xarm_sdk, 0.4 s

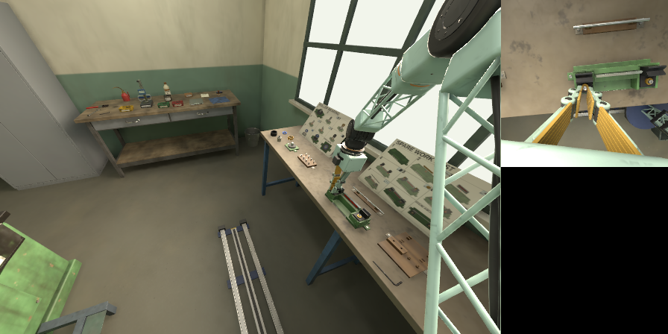R 821 170 78, 0 0 -100, -83 -56 0, 13. Base. Camera 54 252 728, 68 38 -63, 49 -87 0
arm.set_servo_cartesian([821.0, 170.0, 77.6, -179.9, 0.0, -55.6])
arm.set_gripper_position(65)
base.move(0.0, 0.0, 0.0)

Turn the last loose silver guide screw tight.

arm.set_servo_cartesian([816.2, 164.1, 77.2, -179.8, -0.1, -17.9])
base.move(0.1, 0.0, 0.0)
